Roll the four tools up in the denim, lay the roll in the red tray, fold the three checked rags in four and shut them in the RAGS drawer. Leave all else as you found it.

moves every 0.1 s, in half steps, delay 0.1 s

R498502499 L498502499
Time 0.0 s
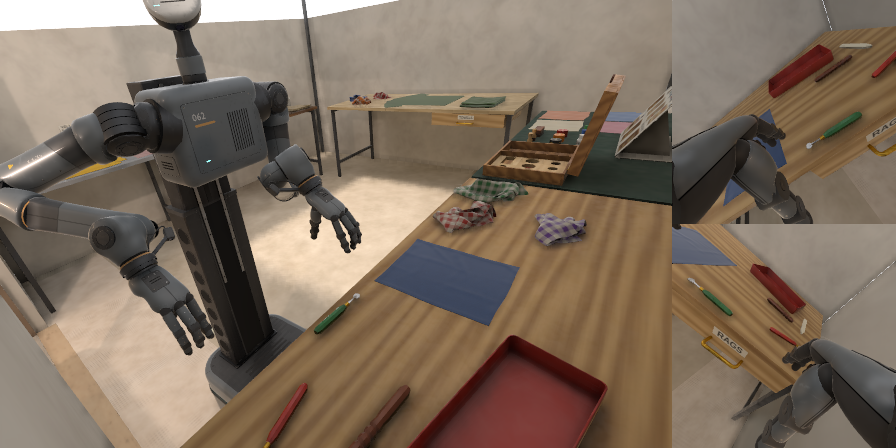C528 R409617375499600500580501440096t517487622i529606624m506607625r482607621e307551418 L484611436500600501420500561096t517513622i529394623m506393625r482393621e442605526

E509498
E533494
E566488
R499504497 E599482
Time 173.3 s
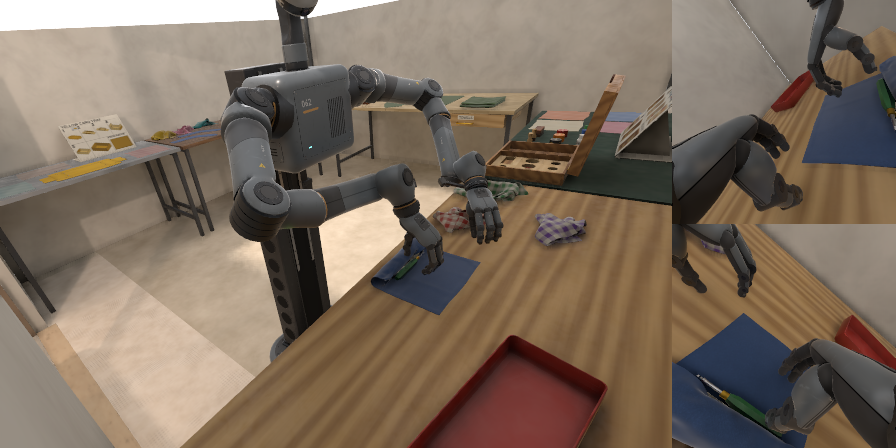C528 R539629432482597516574524438051t517513624i527580625m506580625r484581621e458562385 L587630455500596471498529596051t517487624i527419625m506419625r484419621e575549568

R501496464494500492500 L483498489512472502500
R501498467495498493500 L483500486512472502500
R501500467495498493500 L483500486512474502500
R500502469494498492500 L482500487512472502500
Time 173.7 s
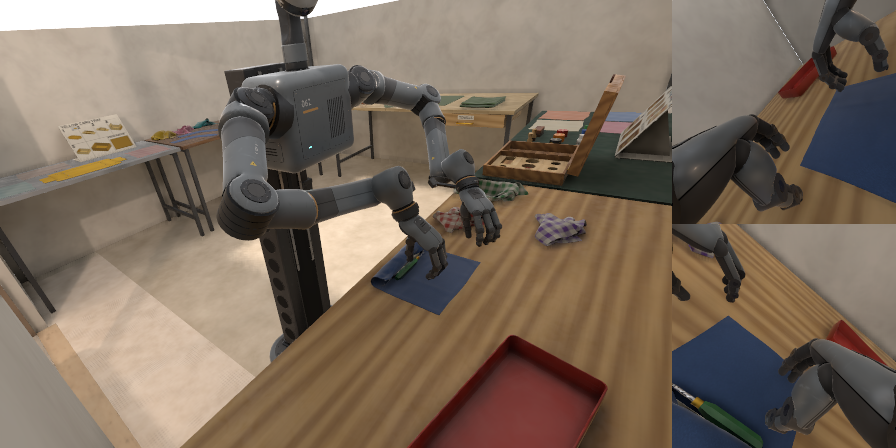C528 R540628425486598512576518437051t517513624i527580625m506580625r484581621e453560383 L584629453504598478481522596051t517487624i527419625m506419625r484419621e573554569

R499502467494498492500e482486493 L480502486512470502500
R499506467494498492500 L479504482510468503500
R500510466492496491500 L476506479512466505500
R497514466492496491500 L474512481512466505500
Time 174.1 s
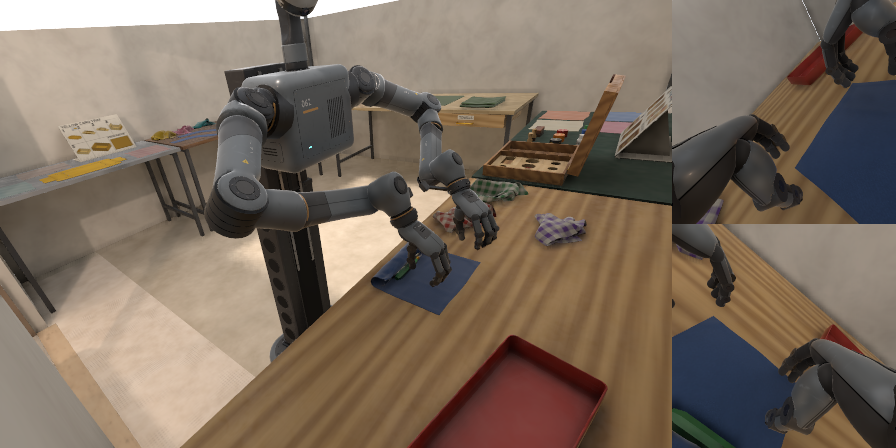C528 R540629417493600506578510438051t517513624i527580625m506580625r484581621e449557382 L579629450505599489456512589051t517487624i527419625m506419625r484419621e573560565

R497516466492498491500 L474514481510466506500
R496520471492498491500 L476516482509470505500
R497520476494498492500 L480516483507474504500
R497520485497498495500 L488516490505482504500
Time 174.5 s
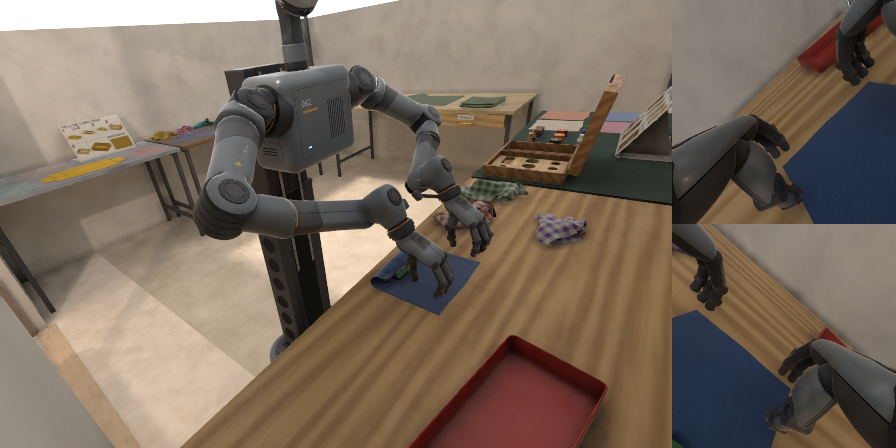C528 R539632410499600500580501440051t517513624i527580625m506580625r484581621e444557382 L574632446502600497436504577051t517487624i527419625m506419625r484419621e571569556

R499520492 L494516495
R500522497 L498520499502498501500
R500522500 L497522500
R500518500 L499518502
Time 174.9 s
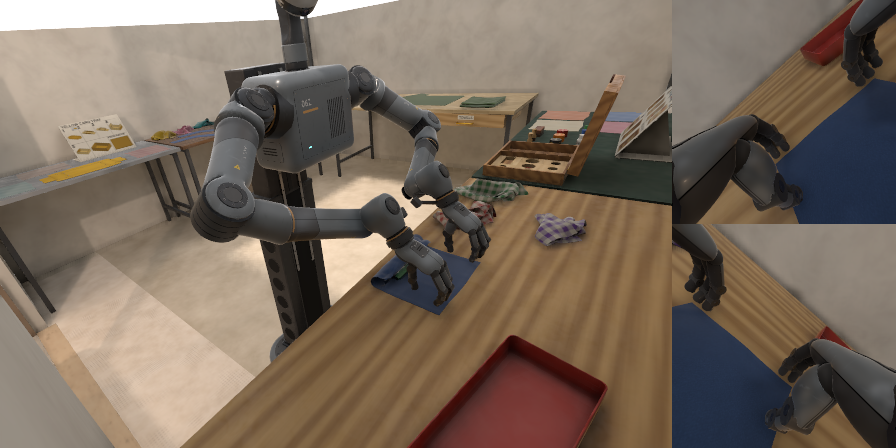C528 R539636408501600499580499440051t517513624i527580625m506580625r484581621e443559382 L572636445501600499431501573051t517487624i527419625m506419625r484419621e570573552

R502512501 L500514500
R502508501
R500504500 L500504500
hold
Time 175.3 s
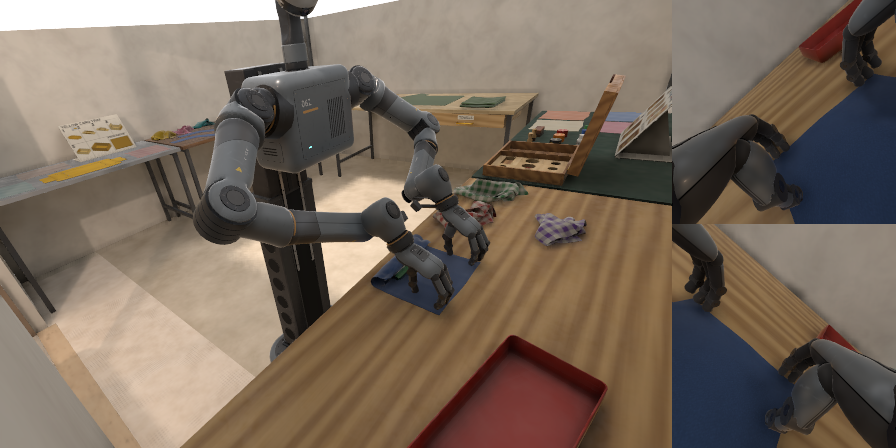C528 R539638408501600499580499440051t517513624i527580625m506580625r484581621e443561383 L572638445501600499431501573051t517487624i527419625m506419625r484419621e569574552

hold
R500506500 L500506500
R500512500e503498500 L500512500
R500514500 L498514499
R500514500 L500514500
